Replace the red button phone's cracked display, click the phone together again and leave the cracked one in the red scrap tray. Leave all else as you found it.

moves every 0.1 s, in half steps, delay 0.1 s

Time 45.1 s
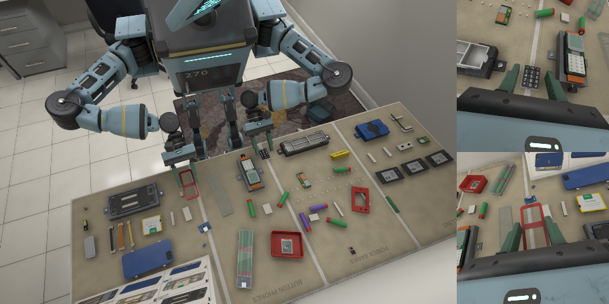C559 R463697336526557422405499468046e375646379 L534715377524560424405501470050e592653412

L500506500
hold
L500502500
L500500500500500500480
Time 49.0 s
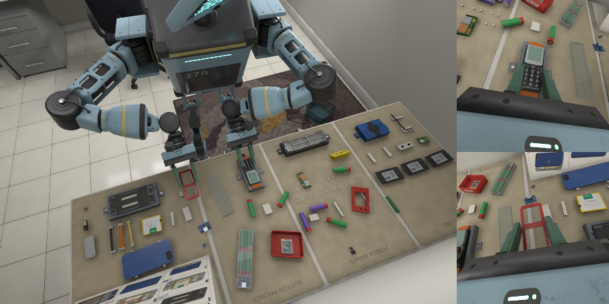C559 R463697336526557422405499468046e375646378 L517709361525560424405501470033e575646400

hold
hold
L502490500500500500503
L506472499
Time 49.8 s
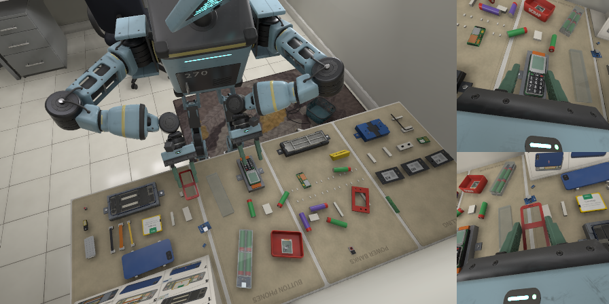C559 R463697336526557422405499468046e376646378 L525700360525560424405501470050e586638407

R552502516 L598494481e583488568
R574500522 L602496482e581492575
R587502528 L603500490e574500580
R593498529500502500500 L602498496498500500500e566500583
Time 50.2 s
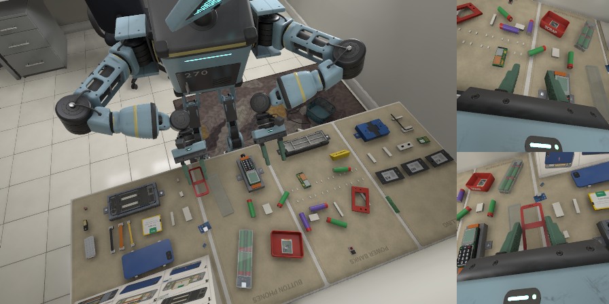C559 R476697341526558422405499468046e392647372 L547699356525559423404501470050e603637423

R594500531 L599500501e561500587
R596502531 L590502504e550506581
R597500529 L574498504498500500500e538506569
R594502531500502498500 L553498500e526506551
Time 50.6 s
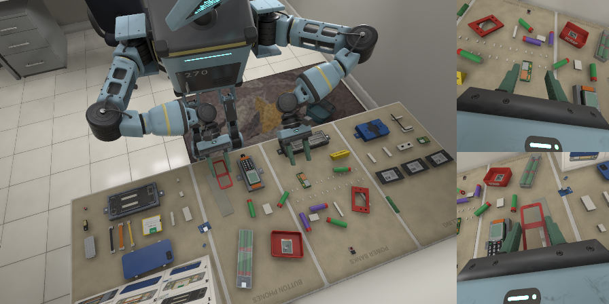C559 R497697347525558422405499469046e415649368 L568699356524559423404501471050e614638441

R589508528 L531498499e515508531
R577522524 L512502498e508506513
R554530517 L502502498
R527534510
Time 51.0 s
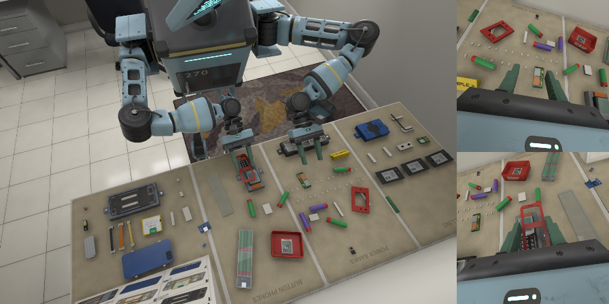C559 R516701353524558422405500470046e433654370 L574699356524558422404501471050e616639444

R508526503
hold
R500502500
hold
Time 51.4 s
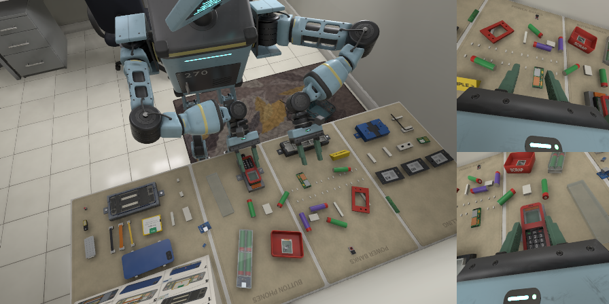C559 R518705354525558422405500470046e434656371 L574699356524558422404501471050e616639444

hold
R500506500
R502512498
R502516498
R502514500
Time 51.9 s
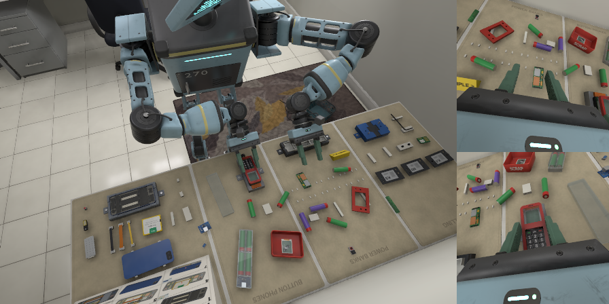C559 R518706353525558422405500470046e435657371 L574699356524558422404501471050e616639444

R500510500
R500506498500500500514
hold
hold
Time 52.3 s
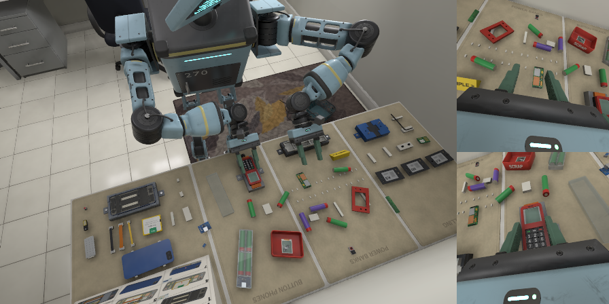C559 R518708353524558422405500470056e435658371 L574699356524558422404501471050e616639444

hold
hold
R500492502
R500484500500500500475
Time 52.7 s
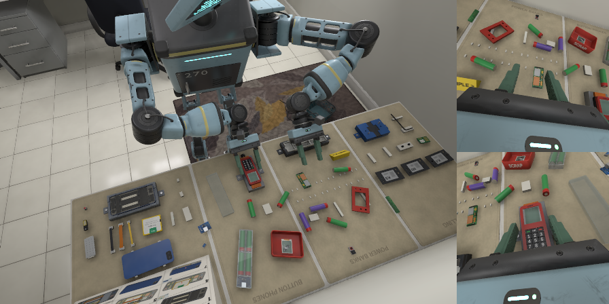C559 R518708353525558422405500470060e435658371 L574699356524558422404501471050e616639444

R498488500
R498496500
hold
hold
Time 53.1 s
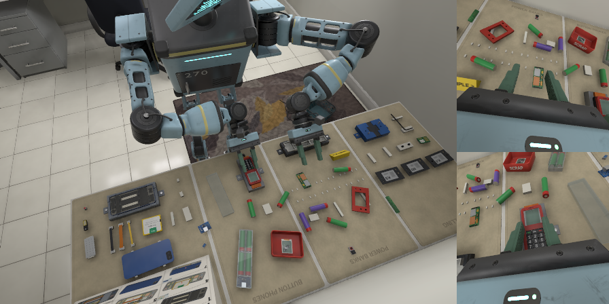C559 R518706353525558422405500470035e435657371 L574699356524558422404501471050e616639444

R500502500
R500504500
R500506500
R500506500
hold
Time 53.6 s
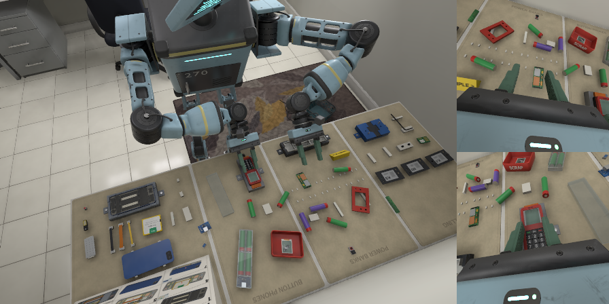C559 R518707353524558422405500470035e435657371 L574699356524558422404501471050e616639444

hold
R500510498
R500518498
R500524500
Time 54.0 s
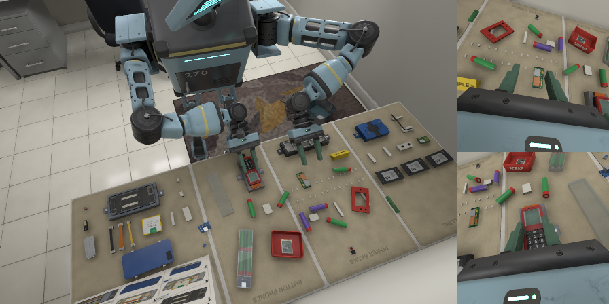C559 R518707353525556421405500470035e435658371 L574699356524558422404501470050e616639444

R500530500e506508503
R500532500
R500532500
hold
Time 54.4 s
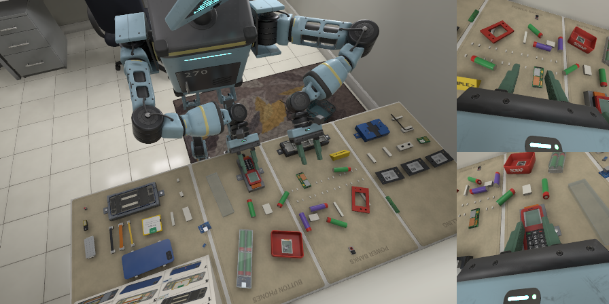C559 R518707353525554420404500470035e435658371 L573699357524558422404501471050e616639444

hold
R500524502
R497516504
R497510504
R499506504
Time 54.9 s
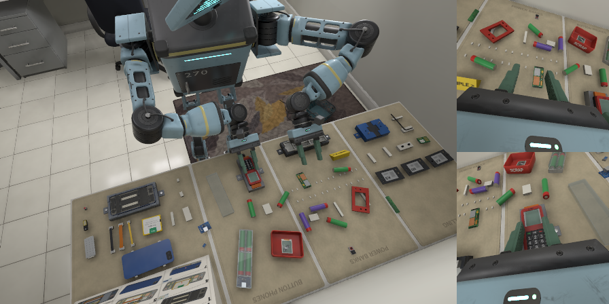C559 R518707353525556421405500470035e435657371 L574699356524558422404501470050e616639444

R500504500
R500504500
hold
hold
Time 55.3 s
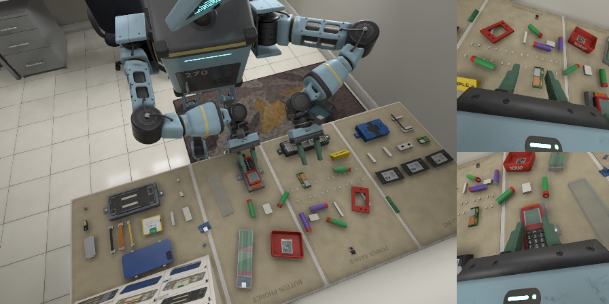C559 R518707353525557422405500470035e435657371 L574699356524558422404501471050e616639444

R497484504
R496462510500500500540
R492442523500500500540
R488440539500500500535e505448497
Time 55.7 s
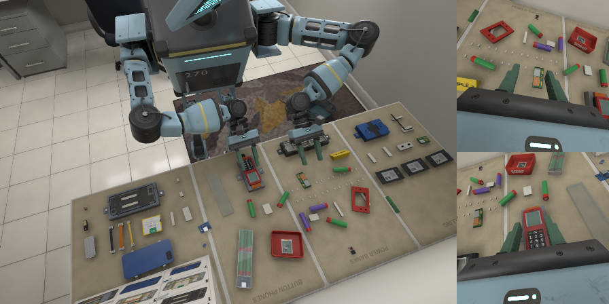C559 R518702355525557422405500470052e434655371 L574699356524558422404501471050e616639444

R488452541e510440500
R491470533e508460501
R493486517
L500502500
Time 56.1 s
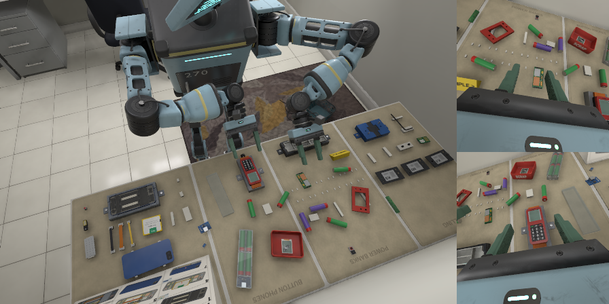C559 R515692363525557422405500470080e435645370 L574699356524558422404501470050e616639444

hold
hold
hold
hold
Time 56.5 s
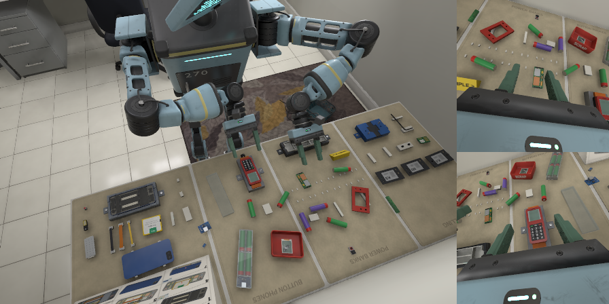C559 R515692363525557422405500470080e435645370 L574699356524558422404501471050e616639444

hold
hold
hold
hold
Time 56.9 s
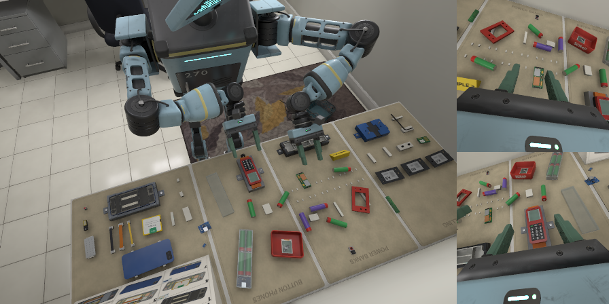C559 R515692363525557422405500470080e435645370 L574699356524558422404501470050e616639444

done
